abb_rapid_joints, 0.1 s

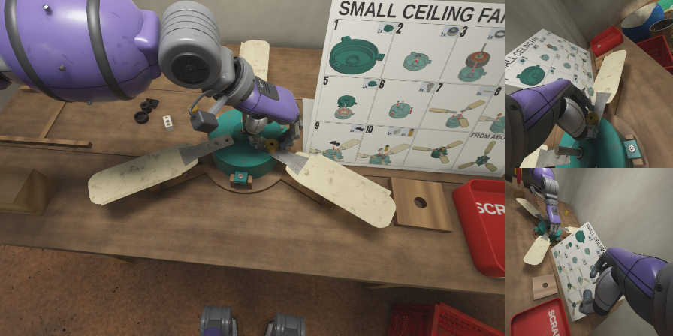R joints 96 104 -45 106 123 -80 -33, 364 -416 323, 0 -1 -100, 74 67 0, 16, tips 17 25 106, 17 69 108, 6 44 74, -10 40 66. L joints 107 41 -92 119 74 -50 5, 419 -4 97, 1 0 -100, -27 96 0, 30, tips 14 -24 124, 24 -70 125, 7 -70 125, -10 -40 66. Torso joints 407. Base. Head 6 61. Camera 159 6 469, 48 5 -88, 10 -100 0
T_ROB_R: MoveAbsJ [96.1,103.6,-44.7,106.4,122.6,-80.1,-33.2], vmax, fine, tool0;
T_ROB_R: g_MoveTo 15.8;
T_ROB_R: Set_thumb [16.7,25.3,106.2];
T_ROB_R: Set_index [17.3,68.7,107.9];
T_ROB_R: Set_middle [6.3,43.5,74.1];
T_ROB_R: Set_ring [-9.9,40.5,66.0];
T_ROB_L: MoveAbsJ [106.5,41.1,-91.6,118.9,74.5,-49.5,5.0], vmax, fine, tool0;
T_ROB_L: g_MoveTo 30.3;
T_ROB_L: Set_thumb [14.4,-24.3,124.2];
T_ROB_L: Set_index [23.7,-69.6,125.1];
T_ROB_L: Set_middle [6.5,-69.5,125.0];
T_ROB_L: Set_ring [-10.1,-40.3,66.1];
Set_torso [407.3];
Set_base [0.0,0.0,0.0];
Set_head [5.6,61.3];

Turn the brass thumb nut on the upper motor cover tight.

T_ROB_R: g_MoveTo 16.1;
T_ROB_R: Set_thumb [16.6,25.3,106.1];
T_ROB_R: Set_index [17.3,68.6,107.9];
T_ROB_R: Set_middle [6.3,43.1,73.6];
T_ROB_R: Set_ring [-9.9,40.5,66.1];
T_ROB_L: MoveAbsJ [106.3,41.2,-91.6,119.9,72.3,-49.9,8.6], vmax, fine, tool0;
T_ROB_L: g_MoveTo 30.1;
T_ROB_L: Set_thumb [14.6,-24.5,124.2];
T_ROB_L: Set_index [23.5,-68.9,125.1];
T_ROB_L: Set_middle [6.5,-69.6,125.0];
T_ROB_L: Set_ring [-10.1,-40.4,65.9];
Set_base [0.0,0.1,0.0];
